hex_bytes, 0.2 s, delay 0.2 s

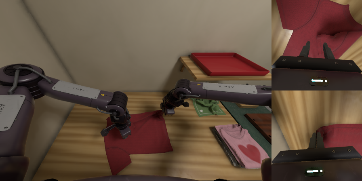R 201 558 357, 0 96 30, 0 30 -96, 2. L -70 561 201, 0 100 0, -51 0 86, 40. Base. Head 0 45. Camera 643, 0 71 70, 100 0 0

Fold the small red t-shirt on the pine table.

80688B82F8FF800800FFF800800800800800800A1E800800800800800
